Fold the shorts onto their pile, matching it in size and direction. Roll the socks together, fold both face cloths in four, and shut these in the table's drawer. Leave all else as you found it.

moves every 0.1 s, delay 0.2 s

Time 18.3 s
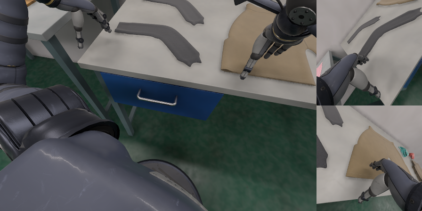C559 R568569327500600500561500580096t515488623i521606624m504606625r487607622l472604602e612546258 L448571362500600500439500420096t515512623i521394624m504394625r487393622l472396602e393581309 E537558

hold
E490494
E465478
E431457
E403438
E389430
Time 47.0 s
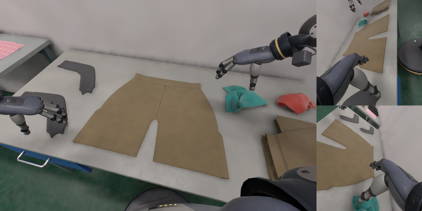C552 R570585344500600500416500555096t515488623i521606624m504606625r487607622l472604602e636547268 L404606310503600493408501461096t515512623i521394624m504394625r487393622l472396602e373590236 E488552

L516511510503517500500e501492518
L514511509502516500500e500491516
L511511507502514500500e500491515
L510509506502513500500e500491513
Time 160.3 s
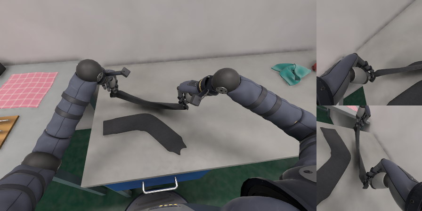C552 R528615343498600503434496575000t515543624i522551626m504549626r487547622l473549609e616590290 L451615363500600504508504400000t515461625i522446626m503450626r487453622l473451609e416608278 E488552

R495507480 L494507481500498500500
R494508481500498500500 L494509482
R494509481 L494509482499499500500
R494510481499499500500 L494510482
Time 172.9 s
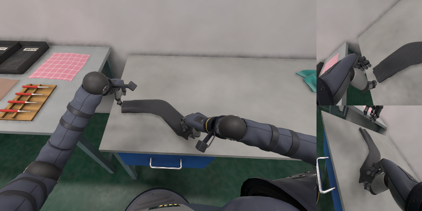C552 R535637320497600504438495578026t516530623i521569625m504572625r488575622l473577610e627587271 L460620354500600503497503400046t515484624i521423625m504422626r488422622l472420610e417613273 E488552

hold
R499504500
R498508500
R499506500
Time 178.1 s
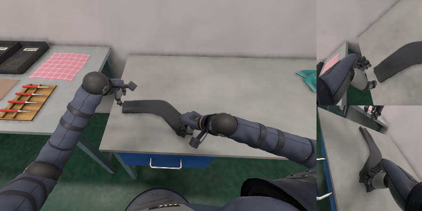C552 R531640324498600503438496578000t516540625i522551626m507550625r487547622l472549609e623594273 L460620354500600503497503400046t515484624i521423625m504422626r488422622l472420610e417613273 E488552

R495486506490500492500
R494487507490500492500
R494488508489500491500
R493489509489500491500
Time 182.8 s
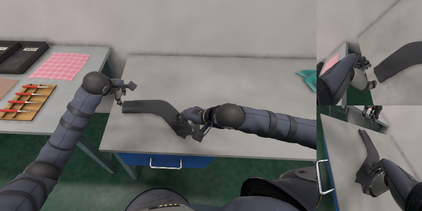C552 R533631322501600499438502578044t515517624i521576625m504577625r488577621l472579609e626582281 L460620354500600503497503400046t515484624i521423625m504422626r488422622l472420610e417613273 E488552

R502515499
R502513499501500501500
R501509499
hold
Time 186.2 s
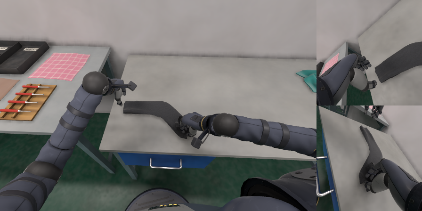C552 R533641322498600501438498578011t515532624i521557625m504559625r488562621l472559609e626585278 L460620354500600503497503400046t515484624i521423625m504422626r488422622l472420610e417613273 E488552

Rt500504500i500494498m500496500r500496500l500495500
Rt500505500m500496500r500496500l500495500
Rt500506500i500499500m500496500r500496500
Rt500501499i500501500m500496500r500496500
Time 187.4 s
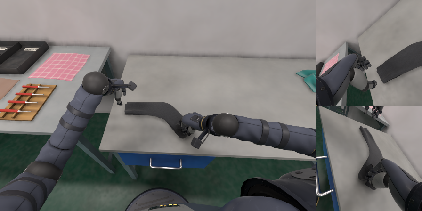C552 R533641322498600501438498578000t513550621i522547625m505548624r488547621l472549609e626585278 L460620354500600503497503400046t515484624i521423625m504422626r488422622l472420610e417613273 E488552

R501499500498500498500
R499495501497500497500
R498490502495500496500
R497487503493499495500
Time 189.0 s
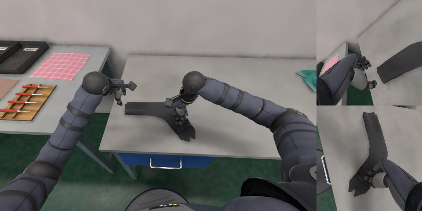C552 R527632331531586460446551567000t514551621i522547624m505549624r488550622l472552609e599593306 L460620354500600503497503400046t515484624i521423625m504422626r488422622l472420610e417613273 E488552

R496507505494500495500
R497505503497500497500
hold
hold
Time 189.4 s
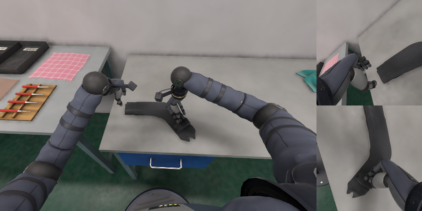C552 R525635334540577450452564560000t514551621i522547625m506549624r488547621l472549609e590594311 L460620354500600503497503400046t515484624i521423625m504422626r488422622l472420610e417613273 E488552

hold
hold
hold
hold
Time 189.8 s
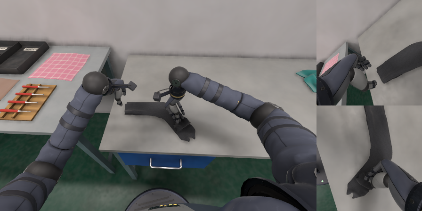C552 R524636334540576450452564560000t514551621i521547625m506549624r488547621l472549609e589594312 L460620354500600503497503400046t515484624i521423625m504422626r488422622l472420610e417613273 E488552

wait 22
R502495499502500502500t507532478i497479488
R504489498505500504500t505520488i498490495m499495497r499506501l499506501
R506486495509500507500t502495499i499507500m500510501r499512501l498514501
R508486493512500510500t501476503i500518501m499519501r499523502l499521501
R511490490512500510500t502473504i501520501r500516500l501515500
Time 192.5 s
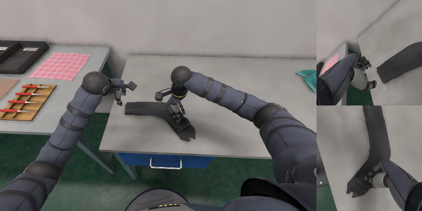C552 R525634334539578452451562561000t514550621i521547624m505549624r488547621l472549609e592593310 L460620354500600503497503400046t515484624i521423625m504422626r488422622l472420610e417613273 E488552

R512496488512500510500r501510499l501508499
R513499486513500510500i500507500m500505500l501504499
R514500485513500510500m500502500
R513500486512500511500i499501500
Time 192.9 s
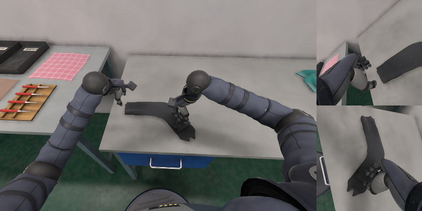C552 R529630330525592469443540572025t515527624i522567625m504568625r487568622l472569610e605591302 L460620354500600503497503400046t515484624i521423625m504422626r488422622l472420610e417613273 E488552

R512502486512500511500
R511508487512500510500
R510514489512500509500
R507514492509500507500
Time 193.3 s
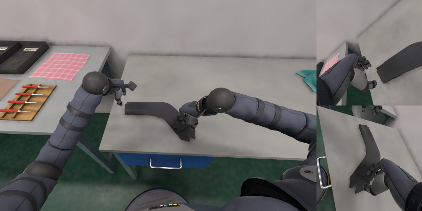C552 R534630325510599488438515577030t515524624i521569625m504569625r488569622l472572609e621585287 L460620354500600503497503400046t515484624i521423625m504422626r488422622l472420610e417613273 E488552

R504511494506500505500
R502506497503500503500
hold
hold
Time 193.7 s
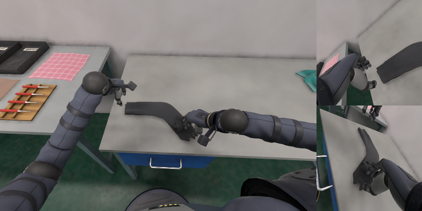C552 R537635322499600501437499578031t515524624i521569625m504569625r488570622l472572609e629578276 L460620354500600503497503400046t515484624i521423625m504422626r488422622l472420610e417613273 E488552

R500507501
R500513501499501500500
R500509500
hold
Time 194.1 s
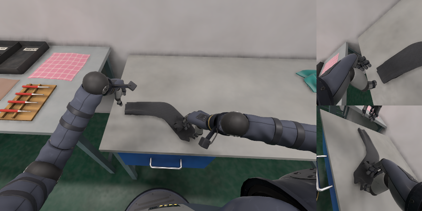C552 R537637322498600503437496578031t515524624i521569625m504569625r488570622l472572609e629578275 L460620354500600503497503400046t515484624i521423625m504422626r488422622l472420610e417613273 E488552

hold
R500500500
R500502500
R500504500
R500504500
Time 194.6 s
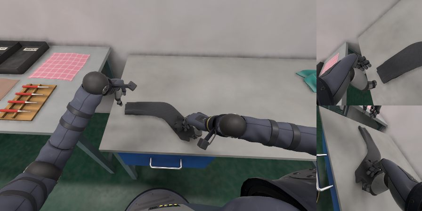C552 R537640322498600502438497578031t515524624i521569625m504569625r488570622l472572609e629580275 L460620354500600503497503400046t515484624i521423625m504422626r488422622l472420610e417613273 E488552

R500503500
R500504499t500501500
hold
hold
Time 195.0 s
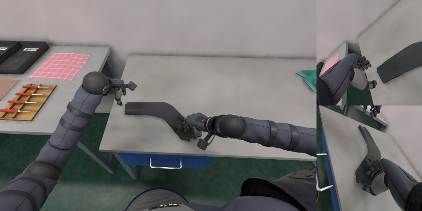C552 R537641322498600502438497578031t515524624i521569625m504569625r488570622l472572609e629580275 L460620354500600503497503400046t515484624i521423625m504422626r488422622l472420610e417613273 E488552

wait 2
R500504501t501505500i500495500m500496500r500495500l501495500
hold
R499503501i500495500m500496500r500495500l500495500
R499503502t500504500i500495500m500496500r500495500l500495500
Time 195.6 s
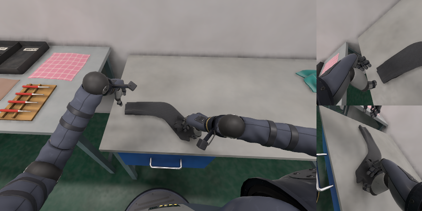C552 R537641322498600502438497578027t515525624i521567626m504567625r488567622l472569609e629581275 L460620354500600503497503400046t515484624i521423625m504422626r488422622l472420610e417613274 E488552

R499503502t500503500i500495500m500496500r500495500l500495500
R499503502t500503500i500494500m500496500r500494500l500494500
R499503502t500504500i500494499m500496500r500494500l500494500
R499503502i500494499m500496500r500494500l500494500
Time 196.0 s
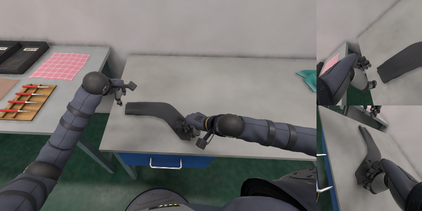C552 R536641322498600502438497578017t515530624i521561626m504562625r488561622l472563609e628581276 L460620354500600503497503400046t515484624i521423625m504422626r488422622l472420610e417613273 E488552

Rt500504500i500495500m500496500r500494500l500494500
R500503501t500504500i500496500m500496500r500494500l500494500
Rt500504500i500495500m500496500r500494500l500494500
Rt500504500i500495499m500496500r500495499l500495500
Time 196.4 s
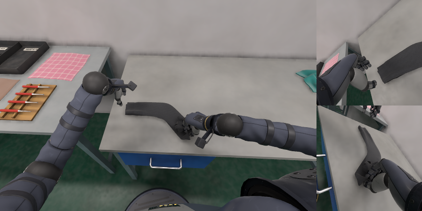C552 R536641323498600502438497578009t515533624i521555625m504558625r488554622l472556610e628582276 L460620354500600503497503400046t515484624i521423625m504422626r488422622l472420610e417613273 E488552

R500504500t500505500i500495499m500496500
Rt500505500i500495499m500496500
Rt500501500m500495500
Rm500495500
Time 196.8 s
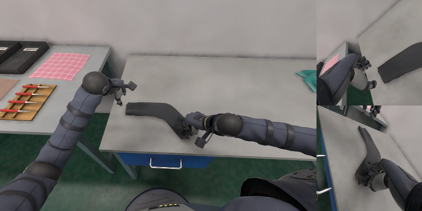C552 R536641323497600503438496578001t514536625i521551626m504553625r488547621l472550610e628583276 L460620354500600503497503400046t515484624i521423625m504422626r488422622l472420610e417613274 E488552

Rt501503499i500498499
Rt501509498i499496499m500499499
Rt501514496i499494498m500498498
R502503499499500499500t502520494i499492497m500497498
R501501500498500498500t503522492i499489495m501495497
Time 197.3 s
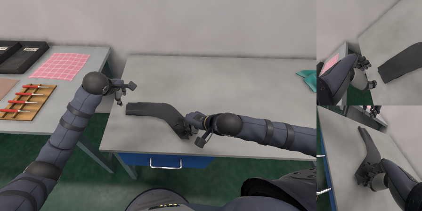C552 R535641323497600503438496578000t514534625i521549625m504550626r488547621l472549610e628583276 L460620354500600503497503400046t515484624i521423625m504422626r488422622l472420610e417613273 E488552

R500497501496500496500
R499492502494500495500
R498489503493500494500m500494497
R497489504492500493500
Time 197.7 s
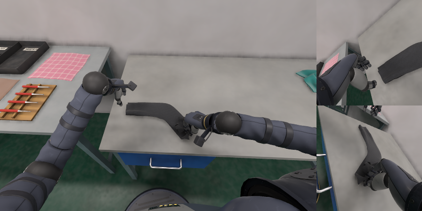C552 R536640323501600499438501578000t515537625i521551626m504552626r488547621l472549610e627583277 L460620354500600503497503400046t515484624i521423625m504422626r488422622l472420610e417613273 E488552

R495490505491500493500
R494492507491500493500
R494494507492500494500
R495495506494500495500
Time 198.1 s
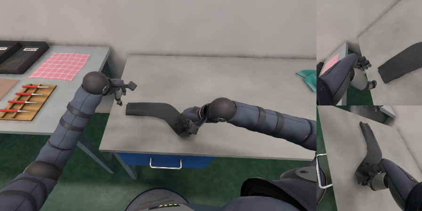C552 R535635324510599487439516577000t515537625i521551626m504552626r488547621l472549610e621587285 L460620354500600503497503400046t515484624i521423625m504422626r488422622l472420610e417613273 E488552

R497497504497499497500
hold
hold
hold
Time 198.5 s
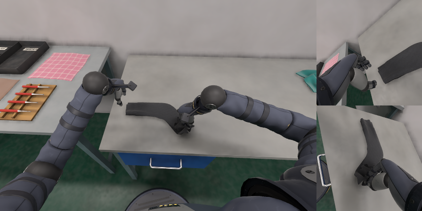C552 R533633327517596479440528575000t515537625i521551626m504552626r488547621l472549610e615590292 L460620354500600503497503400046t515484624i521423625m504422626r488422622l472420610e417613273 E488552

R498499502498501498500
R496497504496501497500
R494497507493500495500
R493497509492500493500
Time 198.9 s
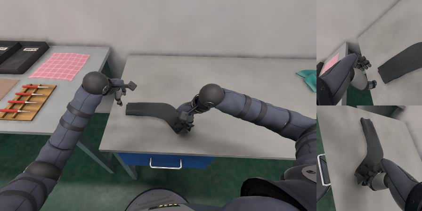C552 R532633327519595476441531575000t515537625i521551626m504552626r488547621l472549610e614591293 L460620354500600503497503400046t515484624i521423625m504422626r488422622l472420610e417613273 E488552

R492498509491500493500
R492499508491500493500
R493500508491500493500
R493502508491500492500
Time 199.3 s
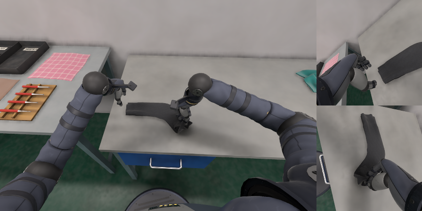C552 R530632330528589464445545570000t515537625i521551626m504552626r488547621l472549610e605593301 L460620354500600503497503400046t515484624i521423625m504422626r488422622l472420610e417613273 E488552

R493505507491500492500
R494507507491500493500e481496515
R496507506493500495500e487492513
R498505503496500496500e492494508
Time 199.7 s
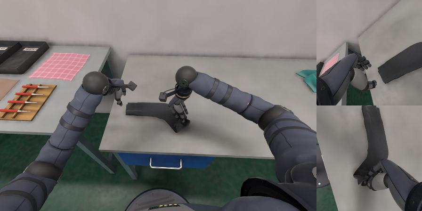C552 R528633333537580454450559563000t515537625i521551626m504552626r488547621l472549610e594594309 L460620354500600503497503400046t515484624i521423625m504422626r488422622l472420610e417613273 E488552

R499502501498500498500e496497504
hold
hold
hold
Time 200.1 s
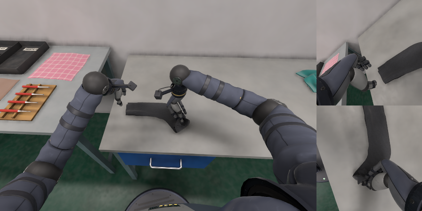C552 R527635334542574447454567558000t515537625i521551626m504552626r488547621l472549610e590591313 L460620354500600503497503400046t515484624i521423625m504422626r488422622l472420610e417613273 E488552

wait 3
R499501501
R498502503500499501500t502515494i499493497m500498498r499504501l499503500
R496500505t501500499i500507501m500510500r499512501l498513501
R494497507t500485500i500522502m500516500r499521501l499521501
R493496509502500501500t500481500i499517499m500520500r500522500l501521500
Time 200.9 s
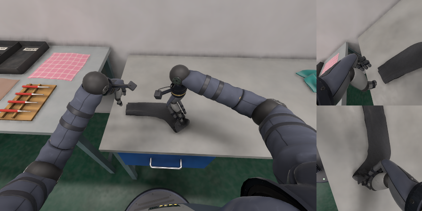C552 R526635335542574448453567558000t515537625i521551626m504552626r487548621l472550610e590591313 L460620354500600503497503400046t515484624i521423625m504422626r488422622l472420610e417613273 E488552

R493496509504500502500t500483500i500516499r501515499
R493494508505500504500t500492500r501508499l502508499
R493491508507500506500t500498500i500504500l501504499
R496487506509500507500
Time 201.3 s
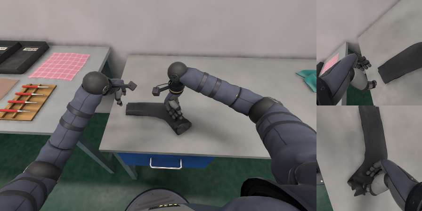C552 R523634339540577450452564560035t515522624i521570626m504572625r487572622l471573610e587591314 L460620354500600503497503400046t515484624i521423625m504422626r488422622l472420610e417613273 E488552

R498484502510500508500
R502483496511500509500
R507483490512500510500
R511487485513501510500
